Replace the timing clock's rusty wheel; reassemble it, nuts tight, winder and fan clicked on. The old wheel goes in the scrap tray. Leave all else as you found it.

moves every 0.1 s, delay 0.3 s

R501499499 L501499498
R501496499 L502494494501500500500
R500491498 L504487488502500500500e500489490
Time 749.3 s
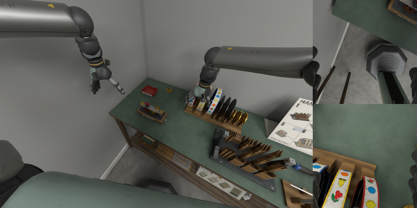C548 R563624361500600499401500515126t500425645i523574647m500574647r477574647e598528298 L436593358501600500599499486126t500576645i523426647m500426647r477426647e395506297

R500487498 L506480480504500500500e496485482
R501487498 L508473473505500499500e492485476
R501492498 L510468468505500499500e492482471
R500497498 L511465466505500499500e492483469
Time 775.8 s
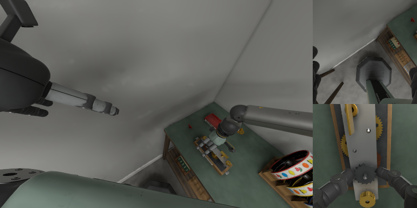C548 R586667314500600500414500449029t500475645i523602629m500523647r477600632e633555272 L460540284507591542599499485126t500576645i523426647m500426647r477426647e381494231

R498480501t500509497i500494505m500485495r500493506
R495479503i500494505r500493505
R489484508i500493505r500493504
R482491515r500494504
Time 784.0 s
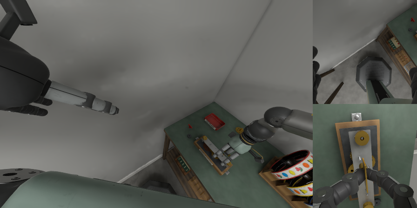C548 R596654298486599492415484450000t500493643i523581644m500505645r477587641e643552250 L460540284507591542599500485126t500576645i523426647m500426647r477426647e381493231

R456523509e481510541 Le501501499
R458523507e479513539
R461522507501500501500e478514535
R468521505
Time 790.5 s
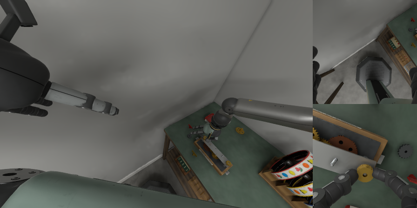C548 R580666324499600500407499537017t500482644i523589640m500517646r477589640e627557279 L460540284507591542599499485126t500576645i523426647m500426647r477426647e381494230

R500499499500445500500r500495503
R500499499500445500500t500518493m500472487r500497502e495489506
R500499499500444500500t500506498m500490497r500501500e497494504
R500499499500447500500t500499500m500500501r500503498
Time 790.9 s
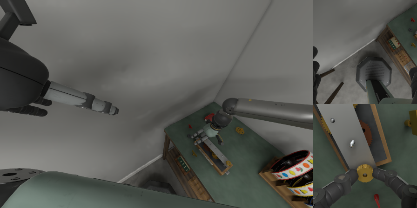C548 R580666324498600500410498457017t500482644i523589640m500517646r477585642e627554280 L460540284507591542599499485126t500576645i523426647m500426647r477426647e381494230

R500499499500466500500m500501500e500501501
Rt500499500
R500500499501498500500m500500499
Rt500497499m500502499
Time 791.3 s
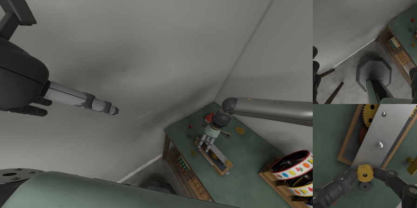C548 R580666324498600499459498409021t500480645i523589640m500519647r477585642e626552281 L460540284507591542599499486126t500576645i523426647m500426647r477426647e381494230

Rm500502499
R498499498
R489499495t500499500i500505496m500502500r500506496
R481499491t500499501i500509493r500511493
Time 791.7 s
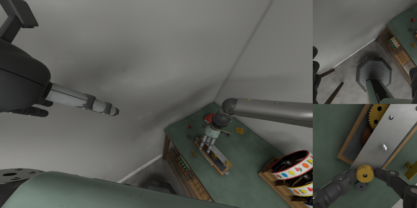C548 R580666324498600500460499408023t500479644i523589640m500520646r477586641e626553281 L460540284507591542599499485126t500576645i523426647m500426647r477426647e381494230

R481499488t500500501r500511493
R486500485r500507495
R496500483t500504500i500504497
R505499482i500504497r500502499
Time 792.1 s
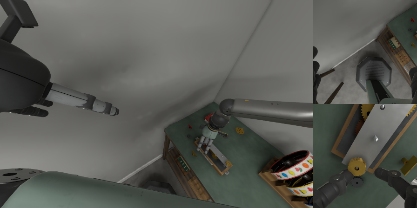C548 R574666321498600500460499408031t500473645i523592638m500522646r477596635e625553282 L460540284507591542599499485126t500576645i523426647m500426647r477426647e381494230

R513499485t500504499i500504497r500501499
R520501488i500504497
R523501496t500499500
R520501503t500497501
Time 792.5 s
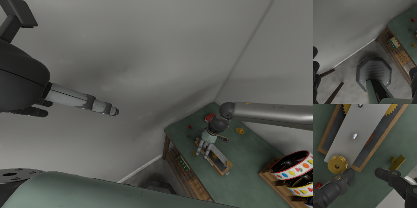C548 R575666315498600500461499408025t500479644i523596635m500522646r477597634e628554279 L460541284507591542599499485126t500576645i523426647m500426647r477426647e382494230

R513500510t500495501
R504500515t500494501
R494499515
R486498514t500495501
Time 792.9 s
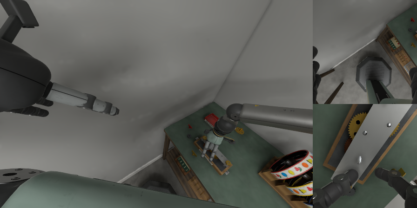C548 R582666316498600500460499408024t500480644i523598633m500522646r477597634e630553276 L460540284507591542599500485126t500576645i523426647m500426647r477426647e381494231

R478498511t500495501
R475499503
R480499494t500503500
R486499487t500505500e497499504
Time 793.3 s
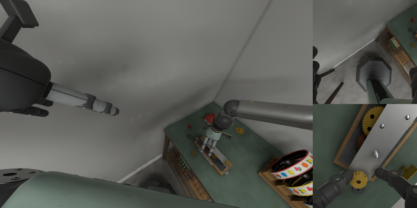C548 R578666322498600500460499409033t500472645i523598633m500522646r477597634e626554281 L460540284506591542599500485126t500576645i523426647m500426647r477426647e380494231

R496499484500500500500t500505500
R505499483t500505499
R513500486
R520501489t500502499
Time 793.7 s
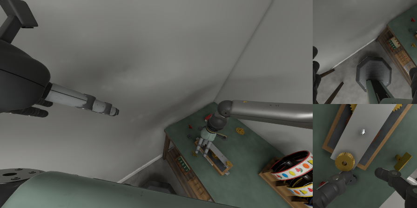C548 R573666318498600500460499408030t500474645i523598633m500522646r477597634e626554282 L460541284507591542599499485126t500576645i523426647m500426647r477426647e381494230

R522501496
R520500503t500496501
R513500511t500495501
R505500515t500494502
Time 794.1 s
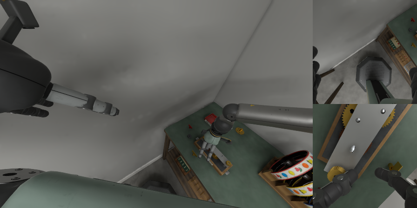C548 R579666314498600499460499408023t500481643i523598633m500522646r477597634e630554277 L460541284507591542599499485126t500576645i523426647m500426647r477426647e381494231

R495500515t500495501
R486499515t500494502
R478498511t500494502
R475498503
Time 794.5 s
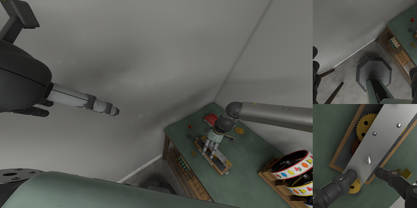C548 R582667319498600499460498408025t500479644i523598633m500522646r477597634e629554278 L460541284507591542599500485126t500576645i523426647m500426647r477426647e381494231

R480499494t500503499e492499510
R486499488t500505499
R496499484t500506499
R505499483t500506499
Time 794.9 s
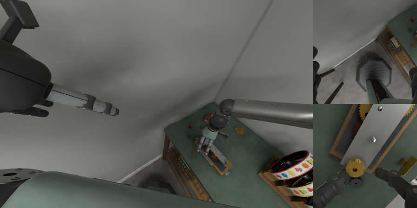C548 R575666321498600499460499408034t500470646i523598633m500522646r477597634e625554281 L460541284507591542599500486126t500576645i523426647m500426647r477426647e381494230

R514500486t500505499
R521500490t500503499
R522500497
R519501504t500497501
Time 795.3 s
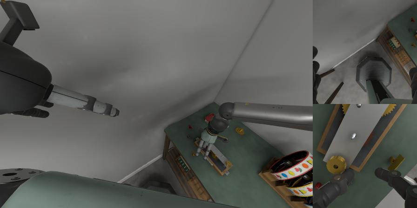C548 R574666315498600500461499408027t500477645i523598633m500522646r477597634e627554281 L460541284507591542599499485126t500576645i523426647m500426647r477426647e381494231

R512501510t500495501
R505500515t500494501
R495499517t500493502
R487499515t500493502
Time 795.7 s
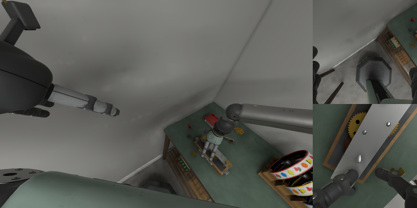C548 R582667316498600499460499408022t500482643i523598633m500522646r477597634e630554276 L460541284507591542599500485126t500576645i523426647m500426647r477426647e381494231

R478498512t500493502
R473498505
R478499495t500502499
R486499488t500505499e497499505
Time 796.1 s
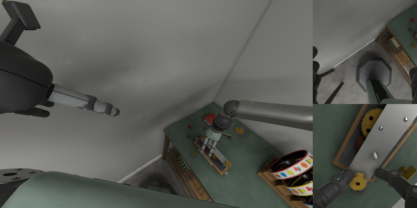C548 R580667321498600499459499409032t500473646i523598633m500522646r477597634e627554279 L460541284506591542599500485126t500576645i523426647m500426647r477426647e380494231

R496499484t500505499
R505499484t500505499
R514499486t500505499
R521500489
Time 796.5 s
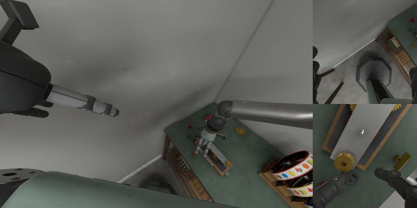C548 R573666318498600500460499408031t500473645i523598633m500522646r477597634e626554282 L460541284507591542599499485126t500576645i523426647m500426647r477426647e381494230

R522501497
R519501504
R513501511t500496501
R505500515t500495502
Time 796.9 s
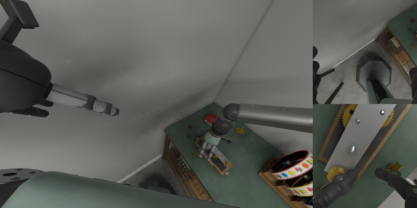C548 R579666314498600499461499408023t500481643i523598633m500522646r477597634e630554277 L460541284507591542599499485126t500576645i523426647m500426647r477426647e381494231

R494499515t500495501
R486498515t500494502
R478498512
R474499504
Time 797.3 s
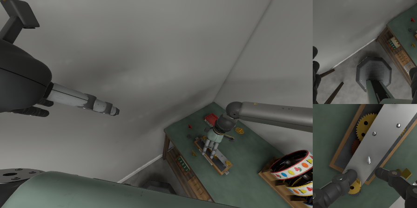C548 R582666318499600499460498408025t500479644i523598633m500522646r477597634e629554277 L460541284507591542599500485126t500576645i523426647m500426647r477426647e381494231

R479499494e492499510
R486499487t500505499
R496499484t500505499
R505499483t500505499
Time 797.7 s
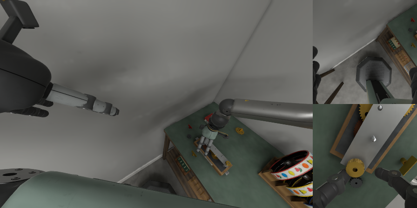C548 R574666320498600499460498408033t500471646i523598633m500522646r477597634e625554282 L460541284507591542599499485126t500576645i523426647m500426647r477426647e381494230

R514499486t500504499
R520500490t500503499
R522501497
R519501504t500497500
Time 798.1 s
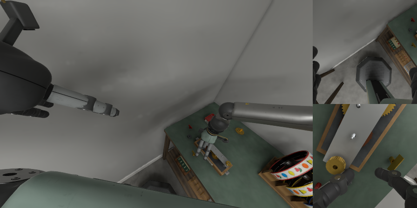C548 R575666315498600499461499408025t500479644i523598633m500522646r477597634e628554279 L460541284507591542599499485126t500576645i523426647m500426647r477426647e381494231

R513500511t500495501
R505500515t500494501
R494499515t500494502
R488498515t500494502
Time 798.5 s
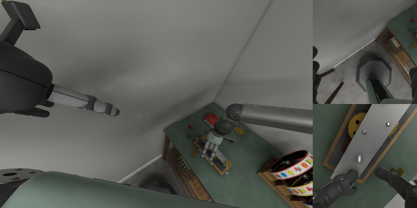C548 R582666316498600499460499408024t500480643i523598633m500522646r477597634e630554276 L460541284507591542599500485126t500576645i523426647m500426647r477426647e381494231

R488497516t500493502
R492497513
R498498506
Rt500502500i500502498r500502498
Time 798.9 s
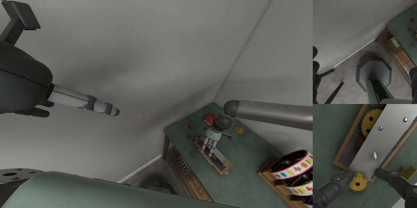C548 R580666322498600499460499409031t500473645i523598633m500522646r477597634e626554280 L460541284506591542599500485126t500576645i523426647m500426647r477426647e380494231

Rt500503500i500503497r500504497
Rr500504496
Ri500504496r500503497
Ri500503498r500502498
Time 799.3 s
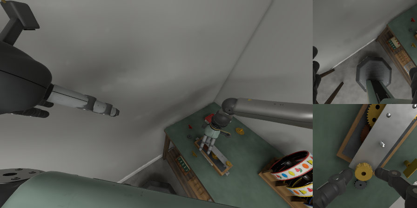C548 R580666323498600499460499408030t500474645i523598633m500522646r477599632e627554280 L460541284507591542599499485126t500576645i523426647m500426647r477426647e381494231

hold
R500500500i500504496
Ri500503497
hold
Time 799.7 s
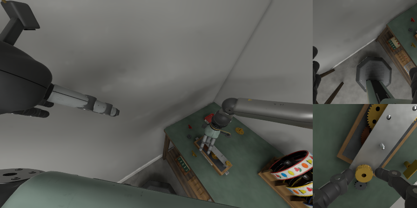C548 R580666323498600499460499408028t500476645i523599632m500522646r477602629e627554280 L460541284507591542599499485126t500576645i523426647m500426647r477426647e381494231

Rm500501501
Ri500501499
Rt500505499m500498500
R500498499t500506500m500495500
Rm500495500
Rt500501500m500495500
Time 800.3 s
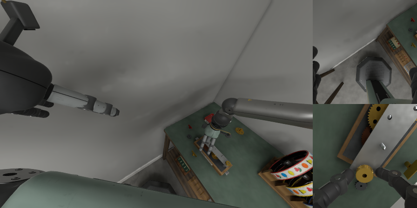C548 R580666324498600499460499408029t500476645i523602629m500523647r477603629e626554280 L460541284507591542599499485126t500576645i523426647m500426647r477426647e381494231

R500499499500488500500t500503499m500497499
R500499499500466500500t500509497i500497503m500488496r500496503
R499498500501450500500t500515494i500494505m500481492r500494505
R499498500501446500500t500516494i500494505m500479491r500494505e498498502
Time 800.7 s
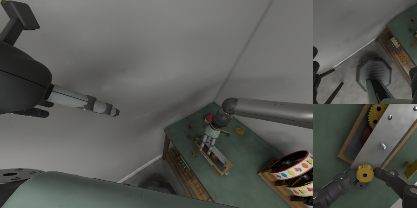C548 R580666323498600499466499406022t500479646i523602629m500519647r477603629e627554280 L460541284507591542599499485126t500576645i523426647m500426647r477426647e381494231

R499497499500457500500t500516494i500494505m500478491r500494505
R499495499500479500500i500494505r500494505
R499494499i500493505r500493505
Ri500493505r500493504
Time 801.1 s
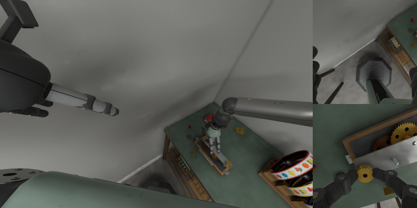C548 R580664324498600499535499406018t500482645i523597634m500517646r477596634e626551281 L460540284507591542599499486126t500576645i523426647m500426647r477426647e381494230

Ri500493504r500493504
Ri500493504m500478490r500493504
Ri500494504r500493504
R499497499t500508497i500499501m500489496r500498501
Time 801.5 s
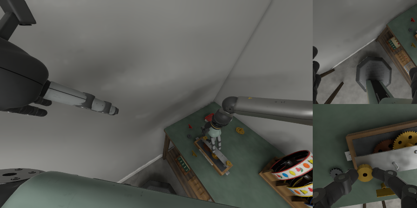C548 R580664323498600499539499408018t500482645i523590639m500517647r477589639e625551281 L460540284507591542599500486126t500576645i523426647m500426647r477426647e381494230

R499499499t500499500i500504498m500499500r500503498
R499499499500511500500m500501500r500505497
R500499498500532500500t500499500
R500500498500547500500t500499500m500500499e502506496
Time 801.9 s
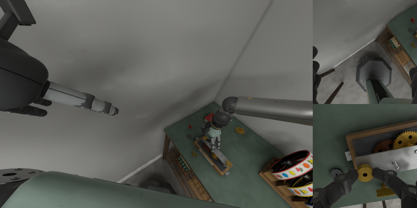C548 R580664324498600499539500408019t500481645i523586642m500518647r477584642e626551281 L460540284507591542599500485126t500576645i523426647m500426647r477426647e381494230

R500501498500553500500t500499500m500500499
R500500499499554500500t500495500i500501499m500504500r500501499
R501500499499554500500t500493499i500507495m500506499r500508495
R500500499500552499500i500508494m500505500r500511493
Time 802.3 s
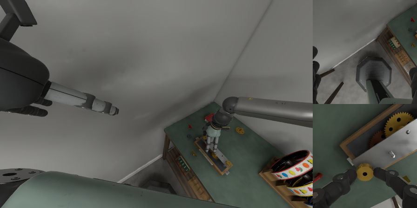C548 R580664324498600500480499402023t500479645i523589640m500520647r477588640e627554280 L460540284507591542599499485126t500576645i523426647m500426647r477426647e381494230

R500500498500553499500t500497500i500509493r500511492e500506500
R500499499500553500500i500508493r500507494
R500498500500554500500i500506495r500504496
R500499499500553500500t500501500i500504496r500503497
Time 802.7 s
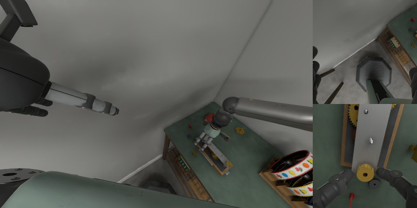C548 R580665323499600500416499445034t500473645i523596635m500525646r477598633e628557279 L460540284507591542599499485126t500576645i523426647m500426647r477426647e381494230

R499500498500552500500r500502498e500506499
R499500499500553500500t500504500i500501499m500497500r500502499
R499500499500553500500t500505500m500495500
R500499499500541500500t500505500
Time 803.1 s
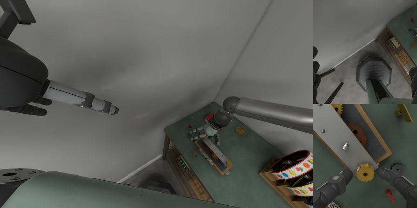C548 R580664324499600500402499522034t500473645i523601630m500525647r477601630e629560277 L460540284507591542599499486126t500576645i523426647m500426647r477426647e381493230

R500499499500520500500t500505500m500495500
R500499499500505500500t500505500m500495500
Rt500505500m500495500
Rt500503499m500495498r500499501
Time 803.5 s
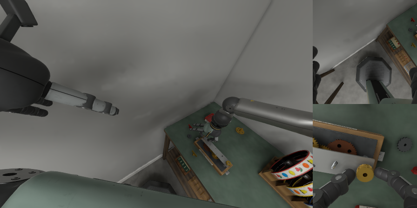C548 R580665324499600500430499571024t500478645i523602629m500520647r477603629e629563277 L460540284507591542599499485126t500576645i523426647m500426647r477426647e381494230

Rt500508496i500496504m500486494r500497503
Rt500514494i500494505m500479490r500493506
Rt500514494i500494505m500478491r500492506
Rt500514494i500494505m500478491r500493506
Ri500494505r500494505
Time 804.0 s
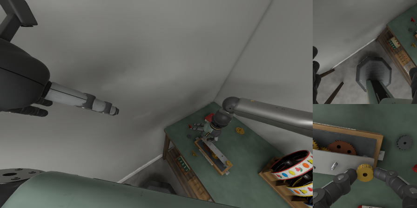C548 R580665324499600500430499571019t500481645i523600631m500518646r477600631e629563277 L460540284507591542599499485126t500576645i523426647m500426647r477426647e381494230

Rt500514495i500493505r500493504
Ri500493505
R499498499500497500500
R499498499500478500500i500496503e499495502
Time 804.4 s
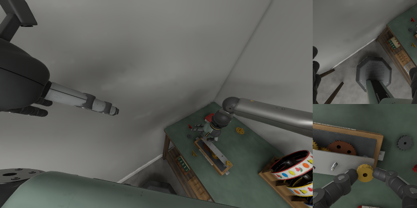C548 R580665324499600500430499571018t500481644i523593637m500518646r477592638e629563276 L460540284507591542599499485126t500576645i523426647m500426647r477426647e381494230

R500498499500458500500
R500498499500449500500i500499500
R499498499500448500500e499491503
R499498499501447500500
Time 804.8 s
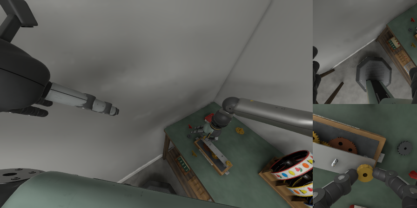C548 R580665323499600500411499545018t500482644i523588641m500518646r477584643e629562277 L460541284507591542599500485126t500576645i523426647m500426647r477426647e381494230

R499498499501447500500
R500498499500447500500e498492503
R500498499500447500500
R500498499500446500500
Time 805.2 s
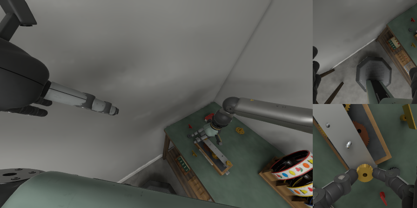C548 R580665324498600500405499469018t500481645i523583644m500517646r477583643e628559278 L460540284507591542599499486126t500576645i523426647m500426647r477426647e381494230

R500497499501446500500e498490503
R499498499501448500500
R499499499500448500500
R500499499500447500500e494491506
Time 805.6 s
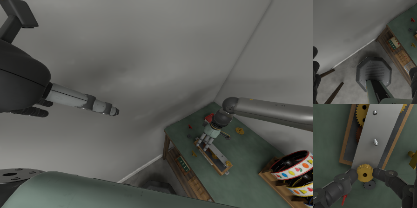C548 R580665324498600500456499410018t500481645i523583644m500517646r477583643e628556279 L460541284507591542599499485126t500576645i523426647m500426647r477426647e381494230

R500498500501450500500
R500497499501469500500
R500497498
R500497499
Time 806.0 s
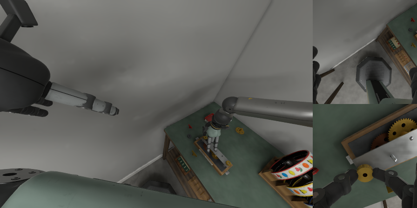C548 R580664324498600499530500405018t500481645i523583644m500517646r477583643e626551281 L460540284507591542599499486126t500576645i523426647m500426647r477426647e381494230

R500498499500500500500
hold
hold
R501493500500505500500
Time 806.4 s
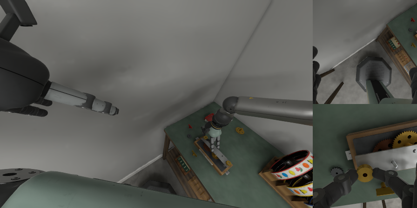C548 R580663324498600500540500408018t500481645i523583644m500517646r477583643e626551281 L460540284507591542599499485126t500576645i523426647m500426647r477426647e381494230

R505487500500512500500
R514486500500524500500
R524489501500536500500
R534492502499546500500e512502483
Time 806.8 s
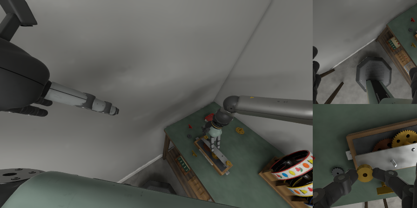C548 R581661324498600500532500405018t500481645i523583644m500517646r477583643e627550279 L460540284507591542599499485126t500576645i523426647m500426647r477426647e381494230

R540497503499552500500e513502482
R542502503500555499500e510505484
R540506503500554499500
R538511503500555499500
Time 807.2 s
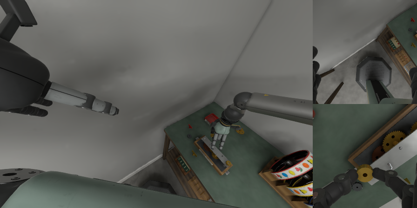C548 R595658325498600499468499405018t500481645i523583644m500517646r477583643e633551272 L460540284507591542599499485126t500576645i523426647m500426647r477426647e381494231

R536517502500555500500
R532524502500556500500
R526528502500554499500e498516502
R518530501500550499500
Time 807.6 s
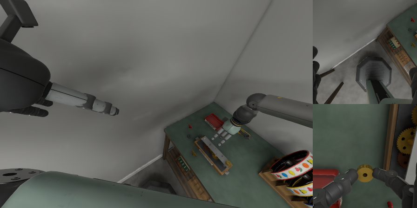C548 R612663327499600500408499460018t500481645i523583644m500517646r477583643e636556266 L460540284507591542599499485126t500576645i523426647m500426647r477426647e381494231

R510528500500543500500
R504523499500531500500
R501517499500520499500
R499508499501510499500
